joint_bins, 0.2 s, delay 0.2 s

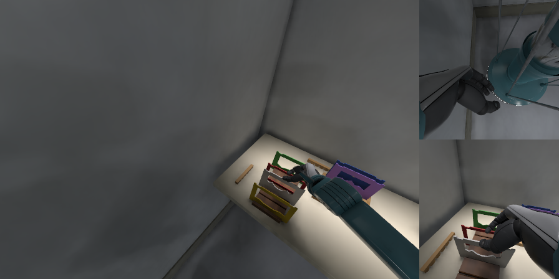R joints 22 40 -33 114 8 -65 97, 533 -231 931, 39 44 -81, 77 -64 2, 9, tips 15 30 124, 16 64 126, 6 43 74. L joints -38 31 -19 89 40 -34 6, -1 238 612, -60 -28 -75, -80 14 58, 26, tips 15 -26 125, 22 -67 125, 4 -67 125. Torso joints 360. Base. Camera 134 12 1424, 75 11 -66, 14 -99 0

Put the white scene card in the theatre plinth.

128 128 128 128 128 128 128 25 128 128 128 128 128 128 128 128 128 128 128 128 128 128 128 128 68 128 128 128 128 128 128 128 128 128 128 128 128 128
